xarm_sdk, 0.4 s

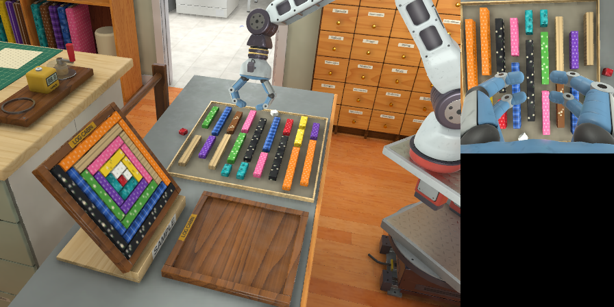R 810 -327 116, 31 30 -90, 70 -71 0, 36, tips 18 -26 131, 18 26 130, -18 26 130, -18 -26 130. Base. Camera 1444 629 758, -42 -70 -58, -87 50 2
arm.set_servo_cartesian([810.0, -326.6, 116.3, 179.8, -25.3, 44.9])
arm.set_gripper_position(245)
arm.move_thumb(18.4, -26.3, 130.6)
arm.move_index(18.4, 26.0, 130.5)
arm.move_middle(-18.4, 26.0, 130.5)
arm.move_ring(-18.4, -26.0, 130.5)
base.move(0.0, 0.0, 0.0)

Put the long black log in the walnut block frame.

arm.set_servo_cartesian([810.1, -299.7, 85.6, 179.8, -25.3, 44.9])
arm.set_gripper_position(249)
arm.move_thumb(18.4, -26.4, 130.8)
arm.move_index(18.4, 26.3, 130.6)
arm.move_middle(-18.4, 26.3, 130.6)
arm.move_ring(-18.4, -26.3, 130.6)
